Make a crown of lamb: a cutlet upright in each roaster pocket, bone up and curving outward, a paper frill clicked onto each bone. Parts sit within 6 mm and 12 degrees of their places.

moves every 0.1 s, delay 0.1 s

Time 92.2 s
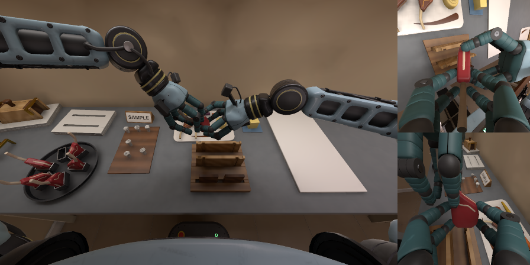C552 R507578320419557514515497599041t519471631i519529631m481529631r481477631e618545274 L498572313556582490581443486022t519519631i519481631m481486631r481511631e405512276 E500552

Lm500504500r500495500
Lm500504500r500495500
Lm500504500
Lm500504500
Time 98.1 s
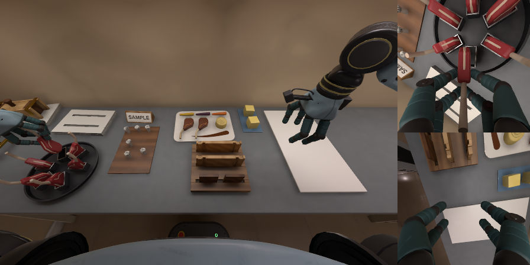C552 R576578315500600500513500599059t519462631i519538631m481537631r481463631e625541259 L351604325527596512418529452016t519517630i519484631m481493630r481504631e384531262 E500552

hold
hold
R502500498
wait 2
R501500499
hold
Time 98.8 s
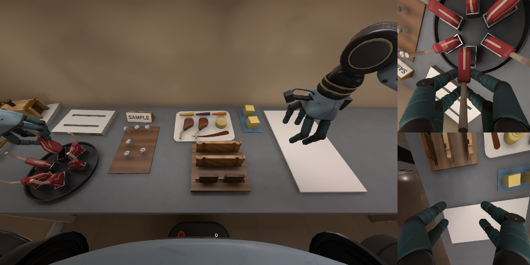C552 R576578314500600500513500599059t519462631i519538631m481537631r481463631e626541258 L351604325527596512418529452016t519517630i519484631m481493630r481504631e384531262 E500552

hold
L501502500
L501508500
L500512500
L499512499
L497510497
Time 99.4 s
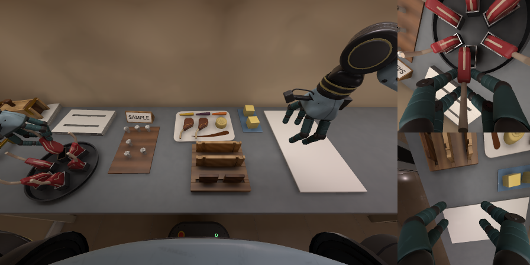C552 R576578315500600500513500599059t519462631i519538631m481537631r481463631e626541258 L351607326527596512418529452016t519517630i519484631m481493630r481504631e384532263 E500552

L496508496
L495506495
L496504495
L496503496
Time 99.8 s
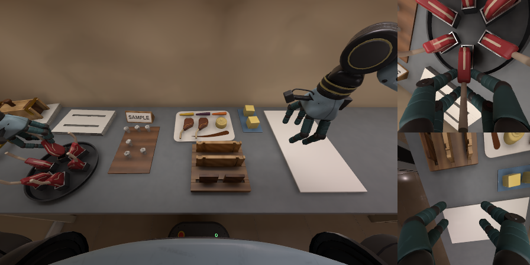C552 R576578314500600500513500599059t519462631i519538631m481537631r481463631e626541258 L350610325527596512418529452016t519517630i519484631m481493630r481504631e383535263 E500552

L497502497
L498501498500501501500
L500502498499501503500
L504503500496500507500
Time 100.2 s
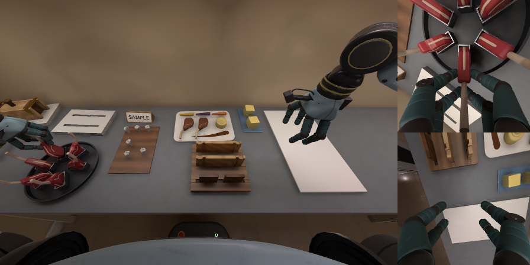C552 R576578314500600500513500599059t519462631i519538631m481537631r481463631e626541258 L348611324527596512417529452016t519517630i519484631m481493630r481504631e383536264 E500552

L507504502493500511500
L510505504492500514500
L511506505492500515500
L510508504493500514500
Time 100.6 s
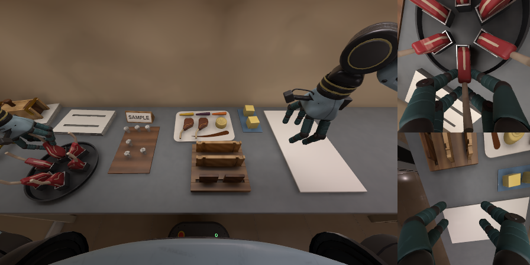C552 R576578315500600500513500599059t519462631i519538631m481537631r481463631e625541258 L350613325517598505415518451016t519517630i519485630m481493630r481504631e385532266 E500552

L509509503494500512500
L506508501496500508500
hold
L502501499
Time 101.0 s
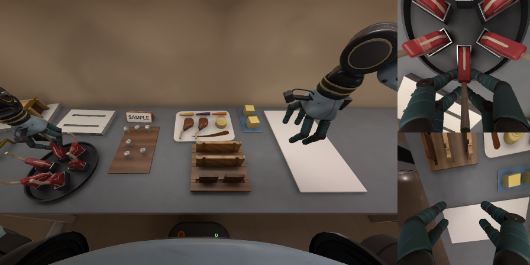C552 R576578314500600500513500599059t519462631i519538631m481537631r481463631e625541258 L352616326503600498414501450016t519517630i519485630m481493630r481504631e390528270 E500552

hold
L500501499
hold
hold
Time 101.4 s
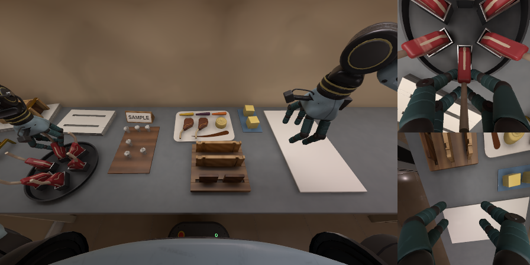C552 R576578314500600500513500599059t519462631i519538631m481537631r481463631e625541258 L353616327501600497414500450016t519517630i519485630m481493630r481504631e390527271 E500552

E503500
E520500
E551500
E586500
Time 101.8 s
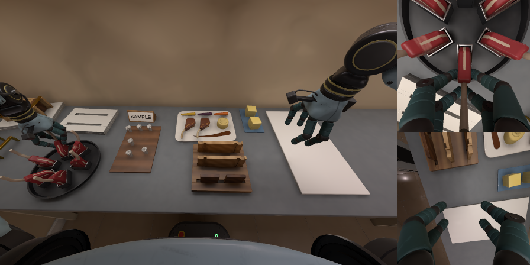C552 R579579312500600500517500599059t519462631i519538631m481537631r481463631e626541254 L356616332501600497412500453016t519517630i519485630m481493630r481504631e391528275 E502552

E613500
E623500
E615500
Lm500514492r500485491 E588500
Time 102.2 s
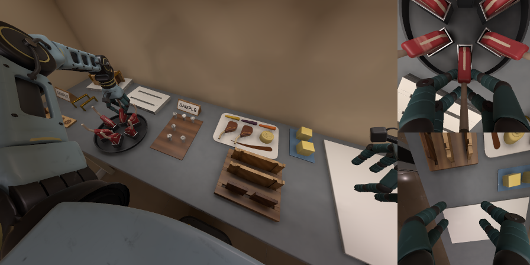C552 R606579272500600500557500582059t519462631i519538631m481537631r481463631e624541199 L413616385500600497400500495016t519517630i519485630m481493630r481504631e421528318 E527552

Lm500513492r500486491
hold
Lm500513493
Lm500512493r500487492
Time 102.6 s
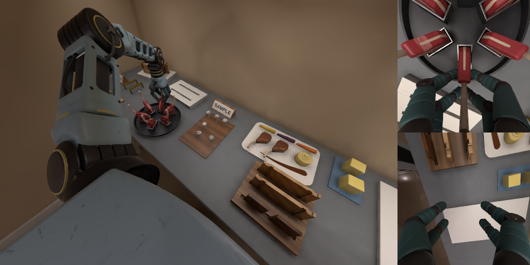C552 R612579246500600501575500566059t519462631i519538631m481537631r481463631e613541171 L452616402499600497402500519016t519517630i519485630m481493630r481504630e443528335 E541552

hold
Lr500488493
Lm500511494
Lt500495498i500509497m500505497r500495496
Lt500499500i500501500m500497500r500503500
Lt500502500i500498500m500493500r500507500
Lt500504500i500496500m500492500r500508500
Lt500508500i500492500m500486501r500514501
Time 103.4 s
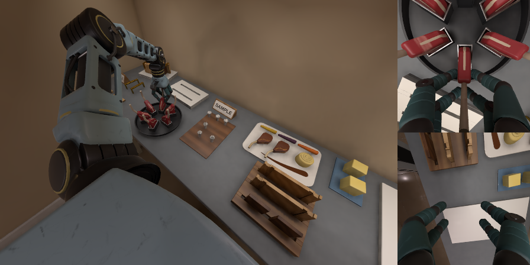C552 R612579246500600501575500566059t519462631i519538631m481537631r481463631e613541171 L452616402499600497402500519019t519518630i519483631m481490629r481506629e444528335 E541552

Lt500514501i500487500m500483502r500521502
Lt500508500i500491500
Lt500503501r500512501
Lt500499500
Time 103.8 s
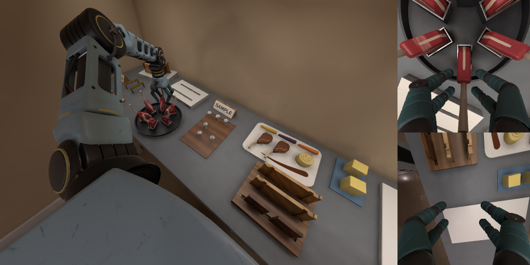C552 R612578246500600500575500566059t519462631i519538631m481537631r481463631e613541170 L452617402500600497402500519041t519530631i519473631m481473631r481525631e444528335 E541552

Lr500502500
L500496499
L500489499
L500476499
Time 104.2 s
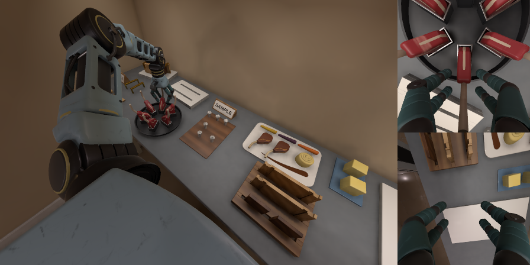C552 R612578246500600500575500566059t519462631i519538631m481537631r481463631e613541170 L452616402500600497402500519041t519529631i519471631m481470631r481530631e444528335 E541552

L500458498
L501446497m500501500r500499500
L503445495500502500500
L510455489499505500500
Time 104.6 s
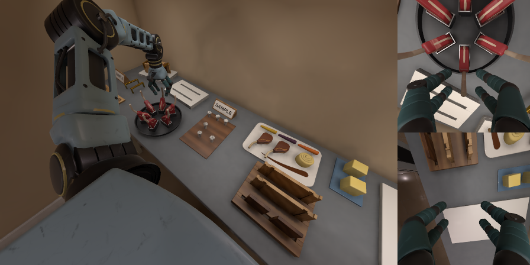C552 R612578246500600500575500566059t519462631i519538631m481537631r481463631e613541170 L453603401500600497402500519041t519529631i519471631m481470631r481530631e443522332 E541552

L522470479499510500500e495479486
L536483467500515500500e489480483
L550490456501521500500e485482482
L558492449501525499500e485486483
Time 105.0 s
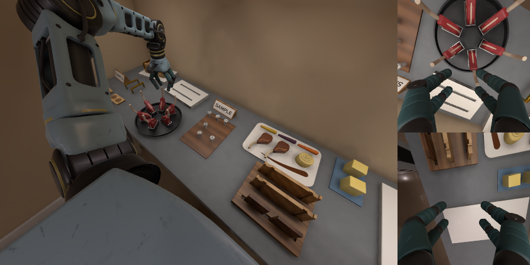C552 R612579246500600500575500566059t519462631i519538631m481537631r481463631e613541170 L461593394499600497405500531041t519529631i519471631m481471631r481529631e441515327 E541552

R500499498500500500500 L563492445500527499500e489490487
L564493443500528499500e493495492
L564493443500528499500e499497497
L564493444500528498500e504499501
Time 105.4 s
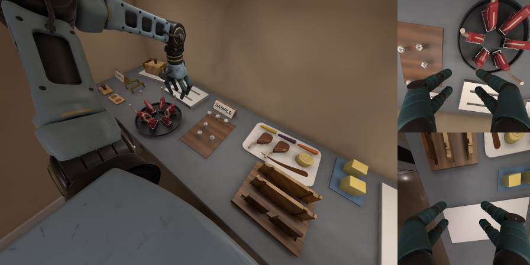C552 R613578246500600500575500566059t519462631i519538631m481537631r481463631e613541171 L482591377499600499419500558041t519529631i519471631m481471631r481529631e437510322 E541552

L564493444500528498500e509502506
R499500499 L564496443500528498500e516503510
L563500443500528499500e523506514
L560509446500526499500e528511518
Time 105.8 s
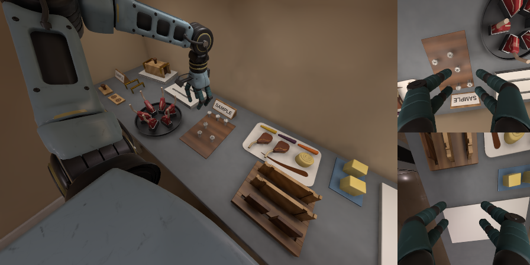C552 R612578246500600500575500566059t519462631i519538631m481537631r481463631e613541171 L503589359499600500442499581041t519529631i519471631m481471631r481529631e439509323 E541552

L552527453499523499500e531519523
L541544463499518498500e532524524
L526559476499512498500e527531525
L514561487e521531521
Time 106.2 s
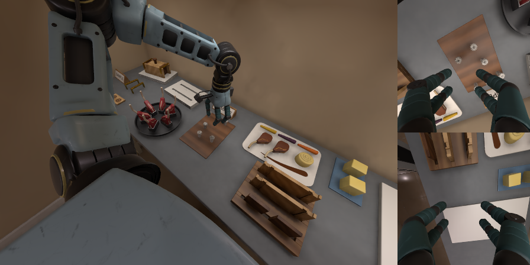C552 R612579246500600500575500566059t519462631i519538631m481537631r481463631e613541171 L520598344498600501464499593041t519529631i519471631m481471631r481529631e449514329 E541552

L505551494e514527516
L501534497e509516509
L499518498
hold
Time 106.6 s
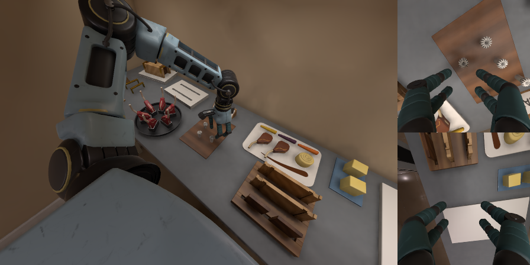C552 R612579245500600500575500566059t519462631i519538631m481537631r481463631e613541171 L523614342499600500467499595041t519529631i519471631m481471631r481529631e456522334 E541552

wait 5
L499500500
hold
hold
L497506500t500496500i500504500m500505500r500495500
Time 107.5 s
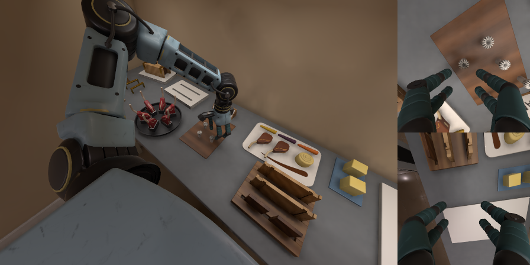C552 R612579246500600500575500566059t519462631i519538631m481537631r481463631e613541171 L523615342500600500467500594041t519529631i519471631m481471631r481529631e456523335 E541552

L496513499499501500500
L496523499t500495500i500504500m500505500r500495500
L497527499t500496500i500504500m500505500r500494500
L498526499t500496500i500504500m500505500r500495500
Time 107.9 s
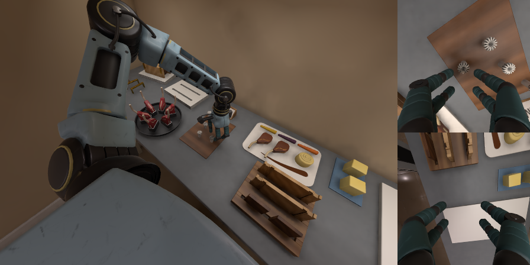C552 R612579246500600500575500566059t519462631i519538631m481537631r481463631e613541171 L522620342500600499468501595033t519524631i519475631m481476631r481524631e457524336 E541552

L499520499t500496500i500504500m500505500r500495500
L499511499t500496500i500504500m500505500r500495500
L499505500t500496500i500504500m500505500r500495500
Lt500496500i500504500m500505500r500495500
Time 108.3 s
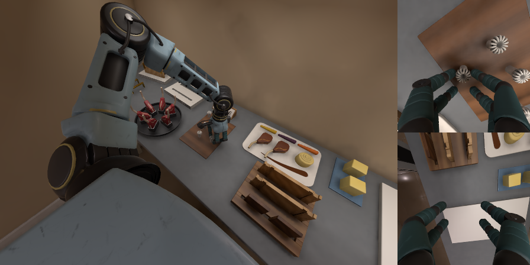C552 R612579246500600500575500566059t519462631i519538631m481537631r481463631e613541171 L522627342500600499468501595023t519519631i519480631m481482631r481518631e460527337 E541552

Lt500496500i500504500m500505500r500495500
Lt500496500i500504500m500505500r500495500
L499499499t500496500i500504500m500505500r500495500
Lt500496500i500504500m500505500r500495500
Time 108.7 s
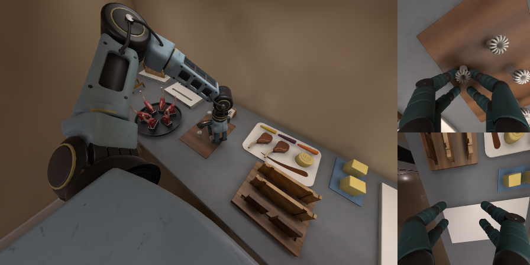C552 R612579246500600500575500566059t519462631i519538631m481537631r481463631e613541171 L522627342500600499468501595014t519514631i519484631m481487631r481513631e460527337 E541552

Lt500498500i500502500m500505500r500495500
Lt500501500i500499500m500505500r500494500
Lm500505500
Lt500496499i500506498m500504498r500496498
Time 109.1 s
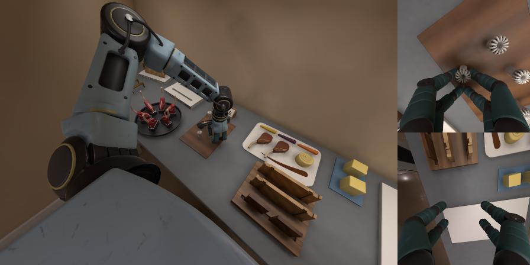C552 R612579246500600500575500566059t519462631i519538631m481537631r481463631e613541171 L522627342500600499468501595013t519513631i519485631m481492631r481508631e460527337 E541552

L499498500t500492497i500512496m500508495r500492495
L499492500t500493498i500510497m500507496
L499482500
L499465499r500493497
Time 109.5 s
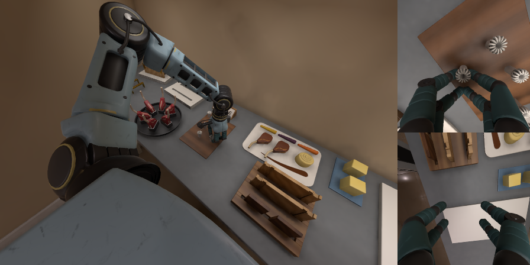C552 R612579246500600500575500566059t519462631i519538631m481537631r481463631e613541171 L521626342500600499468501595009t518512631i519486631m481494630r481506630e459526337 E541552

L497447500e479484491
L489432503i500509497m500507497e466483488
L477423508500501500500t500494497i500510496m500508496r500492496e455486485
L459425515500502500500e442495483
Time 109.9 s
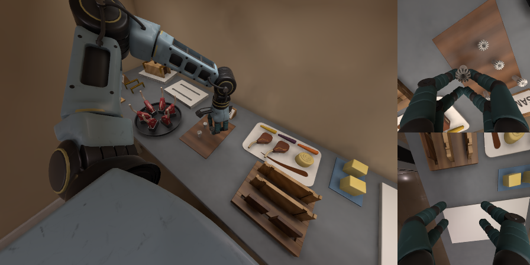C552 R612579245500600500575500566059t519462631i519538631m481537631r481463631e612541171 L520608343500600500468500595009t518512631i519486631m481494630r481506630e452521334 E541552

L443433521500503500500e434509482
L430451526500504501500t500494498e432526483
L424468528500504501500e436544484
L422484528500504502500e444562486
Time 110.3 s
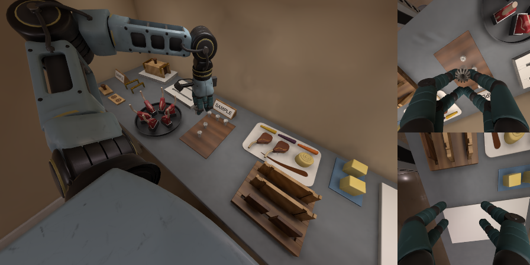C552 R612579246500600500575500566059t519462631i519538631m481537631r481463631e613541171 L502587350502600500471500596009t518511630i519486631m481494630r481506630e431523328 E541552

L425493527500504502500
L436499523
L450502518500502502500
L469507511
